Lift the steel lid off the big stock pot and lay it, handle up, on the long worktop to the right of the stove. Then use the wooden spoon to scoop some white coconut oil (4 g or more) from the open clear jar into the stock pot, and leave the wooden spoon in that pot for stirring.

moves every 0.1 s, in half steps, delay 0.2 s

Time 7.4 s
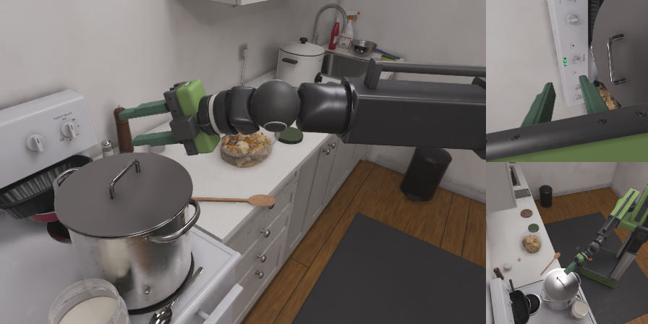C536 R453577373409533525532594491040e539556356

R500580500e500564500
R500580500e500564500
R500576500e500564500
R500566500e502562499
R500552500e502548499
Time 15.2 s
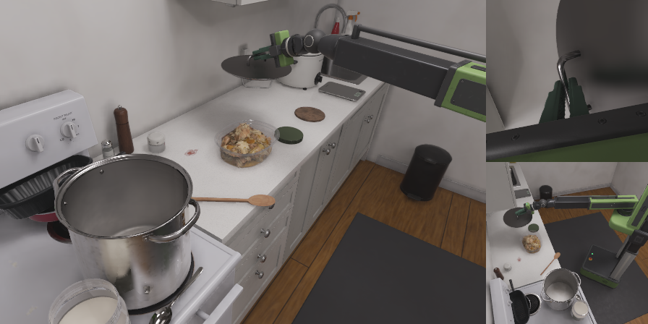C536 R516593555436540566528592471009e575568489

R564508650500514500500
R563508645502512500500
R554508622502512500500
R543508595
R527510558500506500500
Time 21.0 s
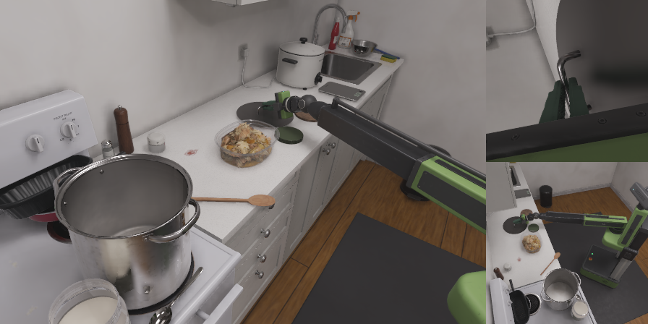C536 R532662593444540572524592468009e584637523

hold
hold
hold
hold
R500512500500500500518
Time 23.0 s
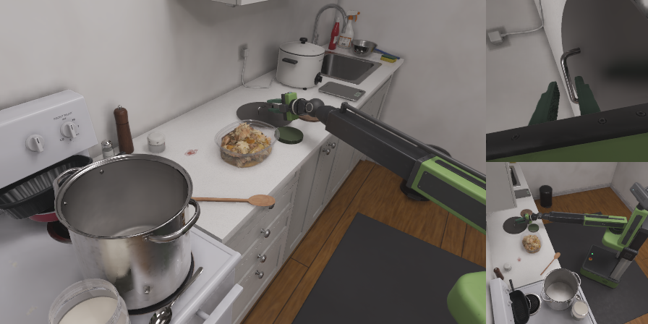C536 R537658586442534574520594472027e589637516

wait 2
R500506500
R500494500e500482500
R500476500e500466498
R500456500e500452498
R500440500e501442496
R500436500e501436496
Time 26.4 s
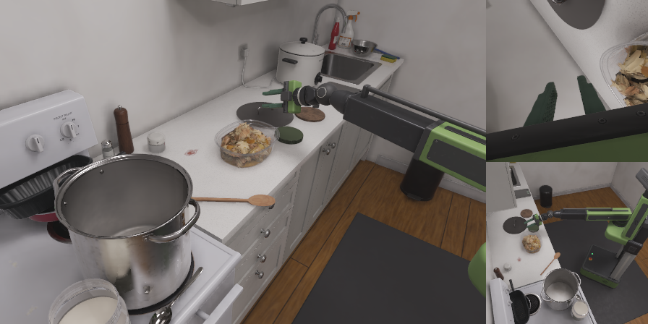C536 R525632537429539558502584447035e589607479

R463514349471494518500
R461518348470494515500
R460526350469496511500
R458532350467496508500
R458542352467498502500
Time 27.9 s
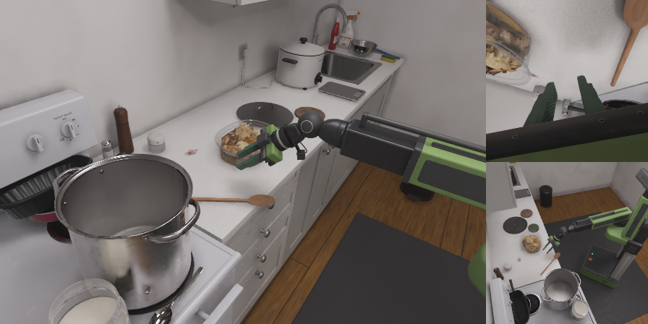C536 R503652459431569523500532405035e571607431

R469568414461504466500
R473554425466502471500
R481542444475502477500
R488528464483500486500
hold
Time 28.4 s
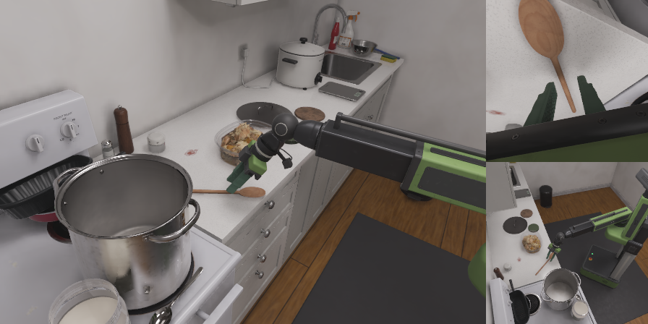C536 R497663443449586505502508400035e554607428

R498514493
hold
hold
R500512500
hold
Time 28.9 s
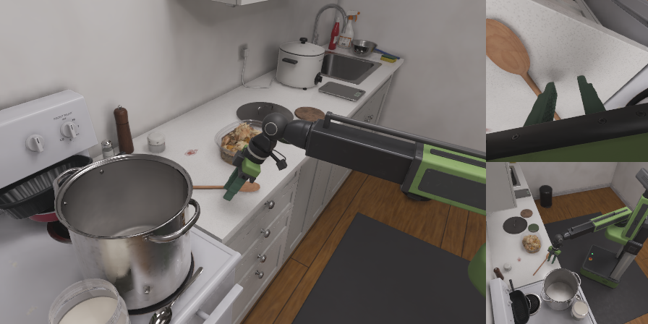C536 R496666439455589499502500400035e549607428

R496512509
R490514524500498498500
R482516549501494496500
R472518573501492494500
R470524579501492488500
R475534568502494476500
R485542546502496466500
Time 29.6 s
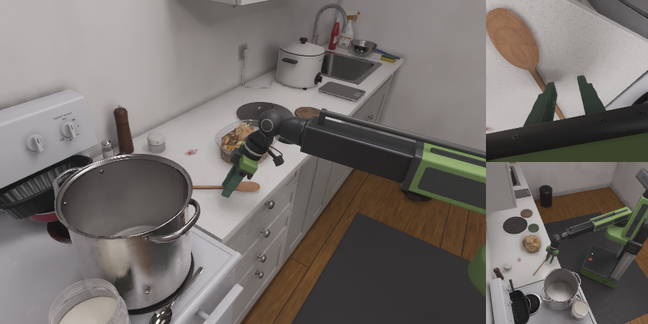C536 R494666444456590498505500400035e545607434

R492544525503498455500
R498540510504498451500
R501534504504500450500
R501526502505500454496
R502520500503500462500
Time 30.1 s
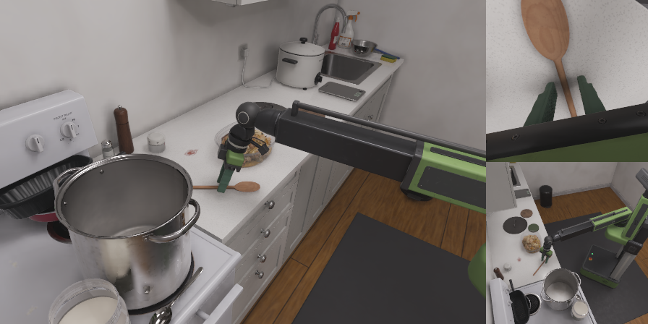C536 R490671453476597498508500400035e529607443

R502516500502500474500
hold
hold
hold
hold
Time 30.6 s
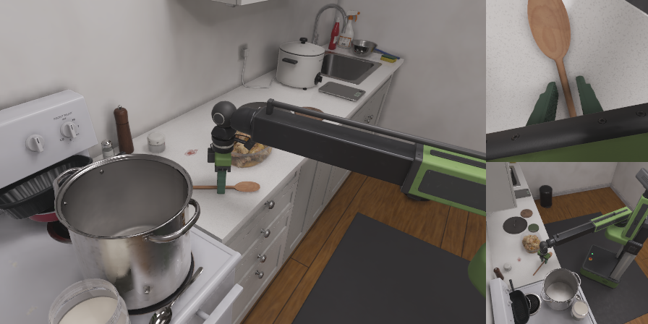C536 R491673453499600500508500400031e514607442

R500512500500500500469
hold
hold
hold
hold
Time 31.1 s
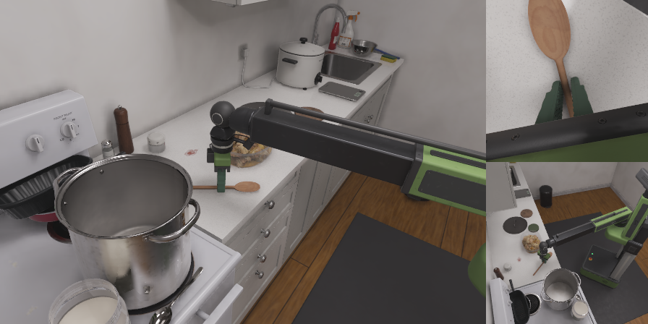C536 R491673453500600500508500400011e514607442

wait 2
R499512498506494499500
R499512496512488501500
R499510494522480503500
R502506492530472505500
R502502492534466506500
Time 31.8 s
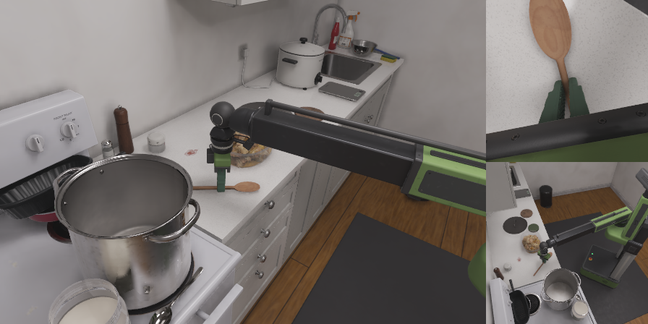C536 R491673453500600502510502401010e513607441

R502498492535462509500
R500494490533460510500
R500494490529458509500
R501494488522454510500
R501498486517452508500
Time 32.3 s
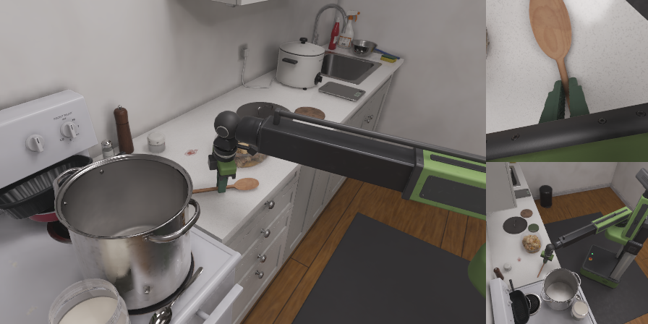C536 R491671452493597521530523407010e519607428

R501502486509450506500
R501508486503448503500
R501510488502448500500
R501512488500446500500
R500512490500446500500
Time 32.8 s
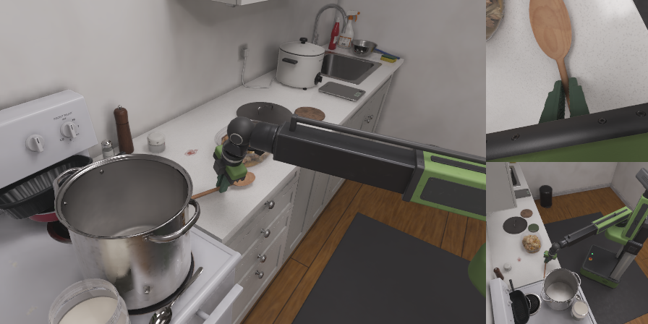C536 R491669449480594527555534424010e528607421

R500512490500446502500
R500512490500448502500
R500512492500448500500
R500512492500448500500
R499512494500446500500
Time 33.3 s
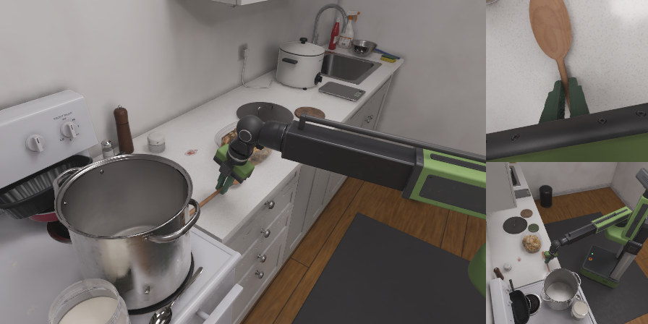C536 R491669447472594519578534447010e533607424

R501512494500446500500
R501512496500446500500
R500512498500446500500
R500514500499448498500
R500518498499448494500
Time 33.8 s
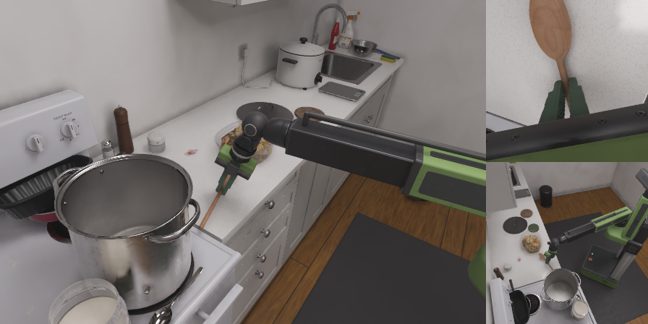C536 R491669446467594509591534477010e536607429

R500522498499450487500
R500524500500450482500
R502526500502452476500
R502526500505454472500
R502526500507456471500
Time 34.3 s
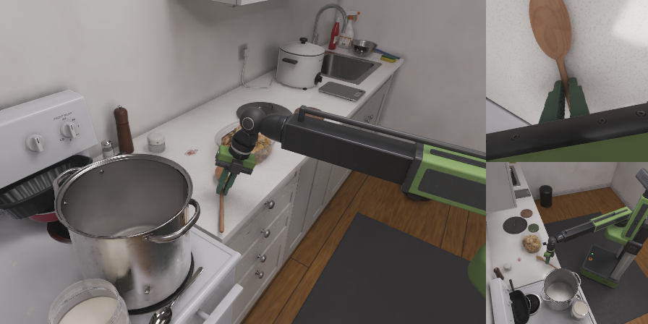C536 R491670445471596498595529509010e533607436

R502524500510458469500
R502522500511462470500
R502518500511468472500
R500514500510476478500
hold
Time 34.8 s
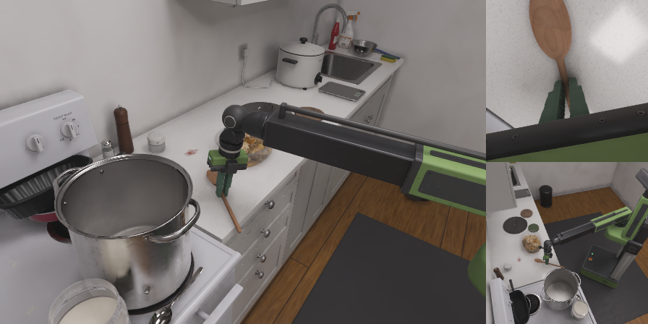C536 R492673445490599496592510537010e521607437

R500512500504492493500
hold
hold
hold
R500512500500500502534
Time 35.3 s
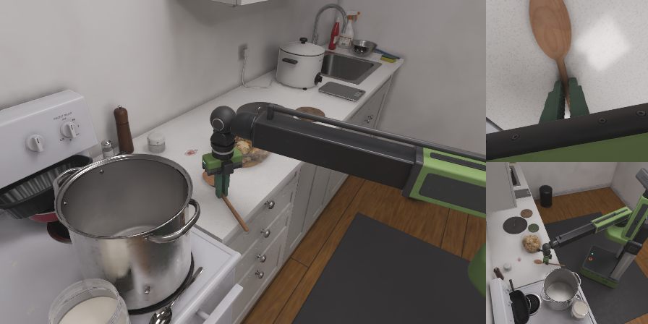C536 R492673445500600500588500547010e514607435

hold
hold
R500512500500500500500
hold
hold
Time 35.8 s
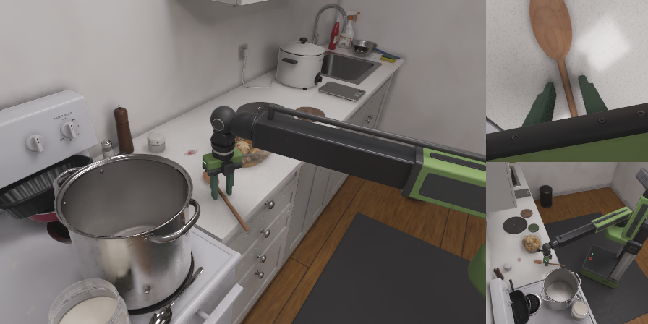C536 R492673445500600500588500548044e515607435

hold
R503512495507500504500
R508510485517500508500
R514506475527500515500
R519498464538498520500
R524490461544500523500
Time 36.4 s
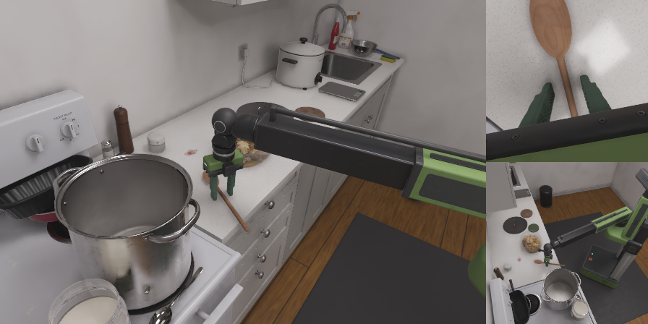C536 R492673444498600504588500548044e516607433

R523480456547498526500
R525470457549500526500
R524462454549500528500
R524452454549500526500
R524444454549500526500
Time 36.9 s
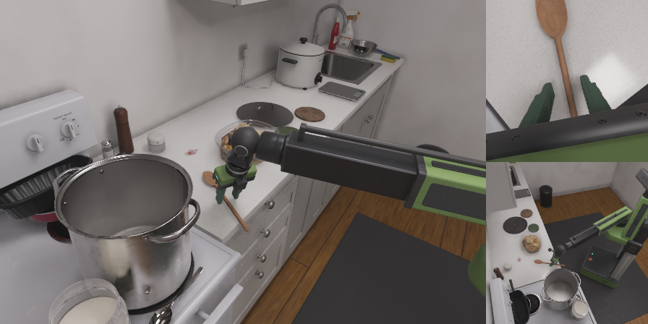C536 R497668437483593532588499548044e530607410

R524436454551500527500
R524428454551500527500
R526422453551498529500
R526414453549498526500
R526408451549500526500
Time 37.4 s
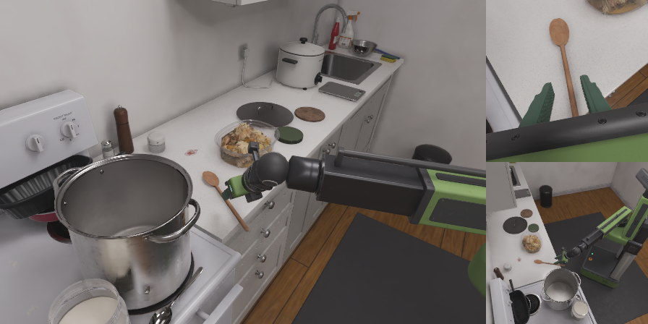C536 R501655428468574560588499547044e546607386

R526404453549500526500
R523416458542500523500
R518436467533500518500
R511462480522500512500
hold
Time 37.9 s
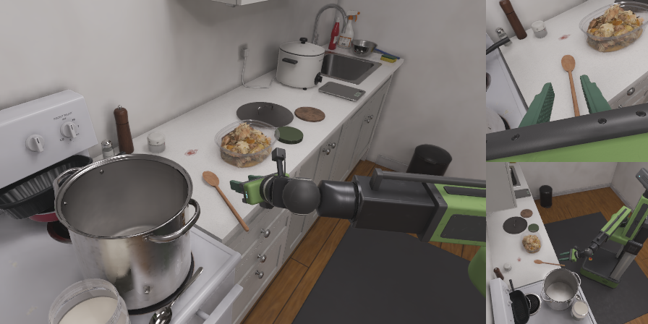C536 R506637419458547577588500548044e558607367

hold
hold
hold
hold
hold
hold
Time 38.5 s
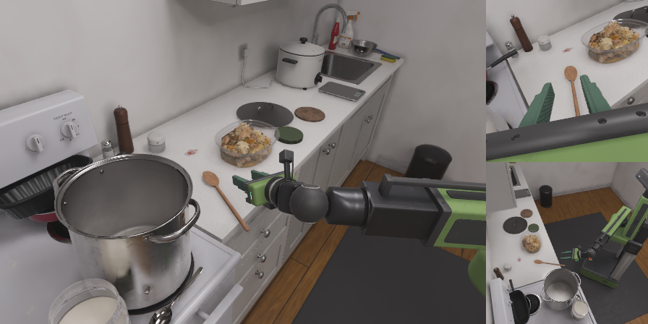C536 R507632417456540581588499548044e561607362

R500516500
R500526500e500516500
R500542500e500530500
R500558500e500546500
R500576500e500556502
R500586500e497562503
R500588500e497564503
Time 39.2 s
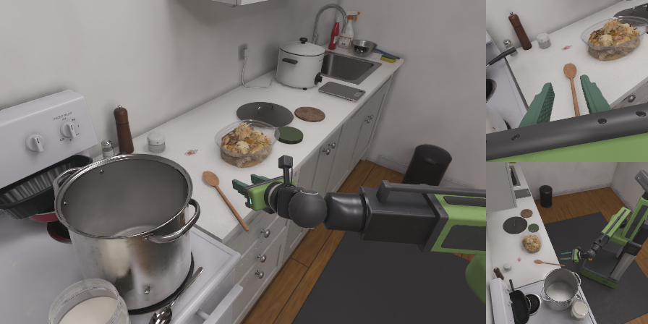C536 R507637417456540581588499548044e561611362

R500586502e500564502
R500584502e500564502
R500582500e500564502
R500580500e500564500
R500580500e500564500
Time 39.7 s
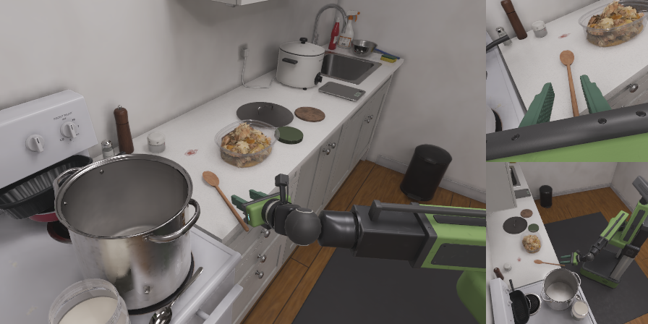C536 R507650417456541580588500548044e561623363

R500576500e500564500
R500568500e502564499
R500552500e502548499
hold
hold
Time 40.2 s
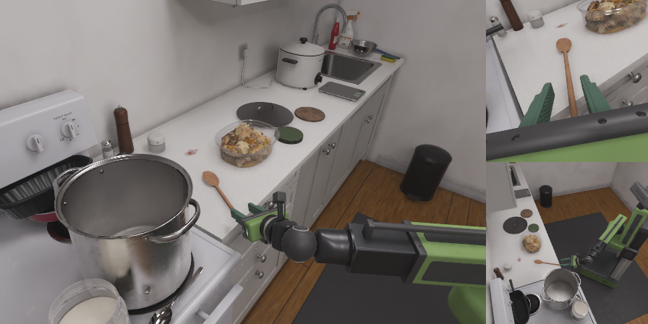C536 R507662417456540580588499548044e561635362

hold
hold
R502520499496500499489
R503528495492500498500
R507540489489500495500
R510546486485502492500
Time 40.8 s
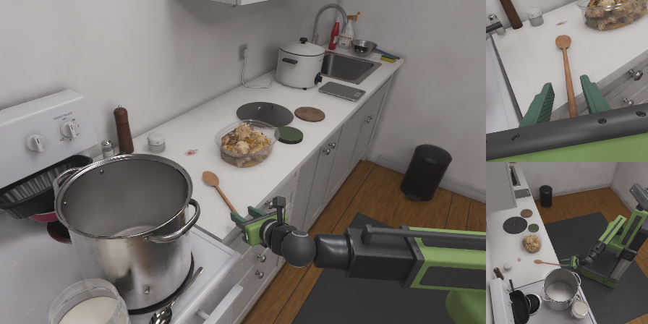C536 R507664417456540580588500548037e561639362

R510546486485502492500
R509540488487502495500
hold
R503522497
hold
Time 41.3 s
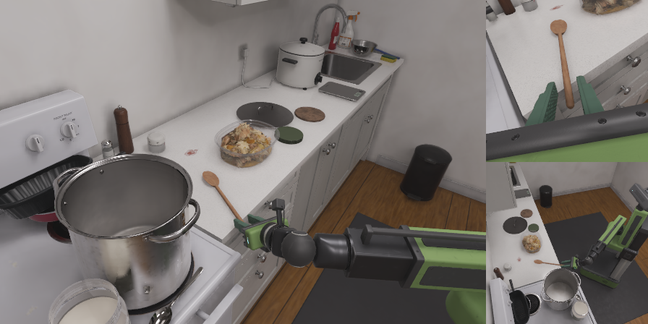C536 R509670415459548577588500547033e561639362

R500514500
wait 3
R500512500500498500467
hold
hold
R500512500500500500500
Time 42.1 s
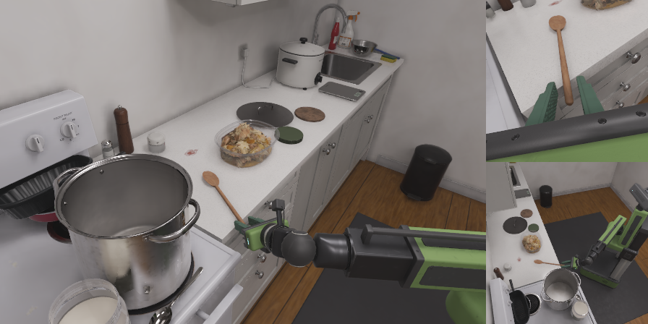C536 R509671414459550576588501547030e561639362

hold
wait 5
R500508500
R500502500
R500494500e498482500
R500484502e498474500
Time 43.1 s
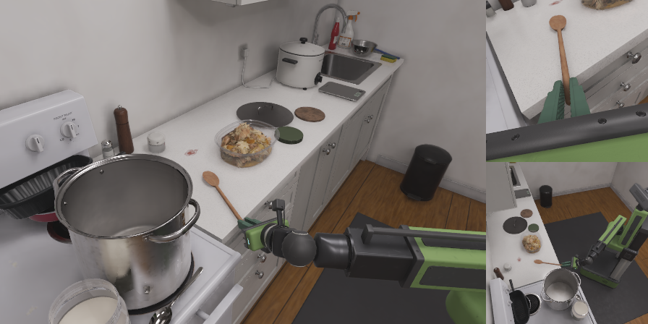C536 R509671414459550576588501548011e562639362

R500474502e500464500
R500464502e500454500
R500454500e500446498
R500446500e500440498
R500438500e501436496
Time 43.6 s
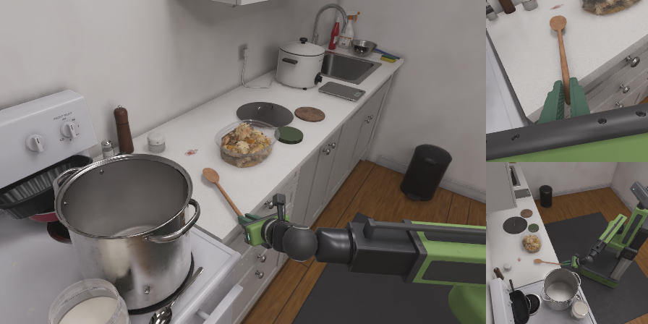C536 R509666414459550576588501548011e561634363

R500432500e503436495
R500432500e503436495
R500434500e501436496
R500438500e500436498
R500438500e500436498
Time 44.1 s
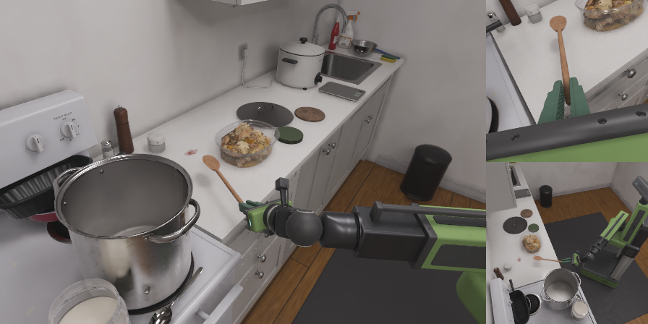C536 R509653414458549577588501548011e562622362

R500440500e500436498
R500442500e500436500
R500442502e500436500
R500442502e500436500
R500440502e500436498
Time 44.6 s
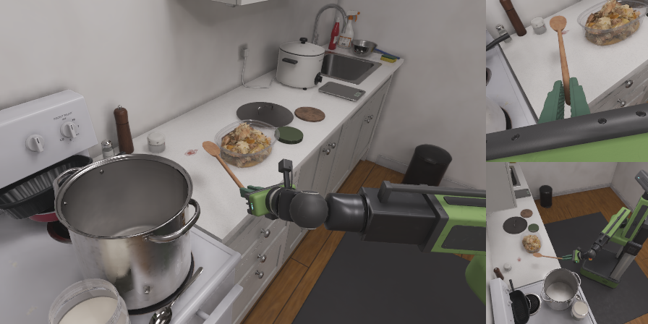C536 R509640414458549577588501548011e562609362

R500438500e500436498
R500438500e500436498
R500438500e500436498
R500442500e500436498
R500440500e500436498
